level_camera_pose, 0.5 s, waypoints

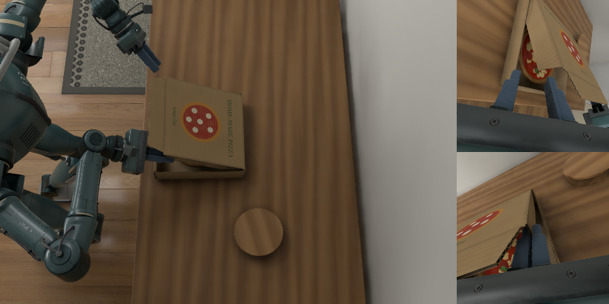R -155 1453 611, 89 46 2, -7 17 -98, 2. L -204 1431 886, 60 62 -51, 0 -63 -78, 35. Base. Camera 1586, 0 92 40, 100 0 0
R461863403589546502493517402002 L449858471560562449500437422035 B500500500

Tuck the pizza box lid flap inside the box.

R461863403589546502493518402000 L450854470522540411514408463035
